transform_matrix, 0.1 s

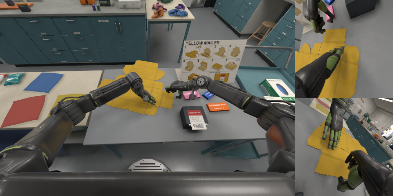R 541 -166 843, 7 14 -99, 50 85 15, 30, tips 15 15 112, 16 75 108, 6 44 74, -10 40 66, -21 39 60. L 469 39 832, -19 34 -92, -46 80 39, 30, tips 55 -104 74, 27 -143 97, 4 -154 101, -17 -145 98, -39 -121 88. Base. Head 0 54. Camera 94 -1 1430, 59 0 -81, 0 -100 0
right matrix: -0.863 0.500 0.070 0.541 0.505 0.852 0.137 -0.166 0.009 0.154 -0.988 0.843; gripper: 0.030; thumb: 0.015 0.015 0.112; index: 0.016 0.075 0.108; middle: 0.006 0.044 0.074; ring: -0.010 0.040 0.066; little: -0.021 0.039 0.060
left matrix: -0.869 -0.458 -0.187 0.469 -0.494 0.799 0.342 0.039 -0.008 0.390 -0.921 0.832; gripper: 0.030; thumb: 0.055 -0.104 0.074; index: 0.027 -0.143 0.097; middle: 0.004 -0.154 0.101; ring: -0.017 -0.145 0.098; little: -0.039 -0.121 0.088
base: 0.000 0.000 0.000
head: -0.001 0.944

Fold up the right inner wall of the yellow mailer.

right matrix: -0.863 0.500 0.069 0.542 0.505 0.852 0.138 -0.166 0.010 0.154 -0.988 0.841; gripper: 0.020; thumb: 0.016 0.021 0.108; index: 0.017 0.071 0.106; middle: 0.006 0.044 0.073; ring: -0.010 0.041 0.065; little: -0.021 0.039 0.059
left matrix: -0.866 -0.445 -0.228 0.465 -0.500 0.772 0.393 0.044 0.001 0.454 -0.891 0.823; gripper: 0.014; middle: 0.003 -0.145 0.111; little: -0.040 -0.123 0.085
